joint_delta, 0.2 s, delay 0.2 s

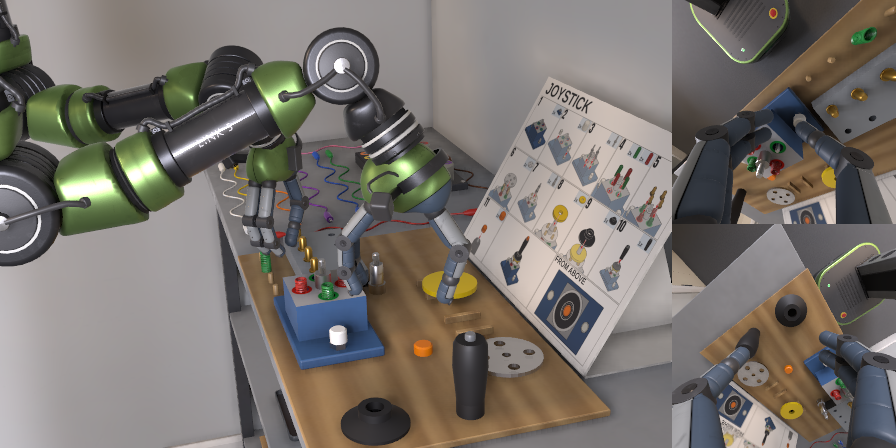R joints 4 4 110 -15 -81 -156, 519 -279 181, -7 4 -100, -86 50 7, 76, tips 0 -47 146, 12 46 147, -12 46 147. L joints -33 -1 104 -33 -90 -105, 445 41 113, -1 -11 -99, 72 69 -8, 25, tips 0 22 146, 12 -20 146, -12 -21 147. Torso joints 776. Base. Camera 272 -1111 601, 20 91 -37, 97 -23 -6

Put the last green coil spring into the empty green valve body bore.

R500500499500500500501t500500500i500500500m500500500 L665413543569647323501t500500500i500500500m500500500 B500500500
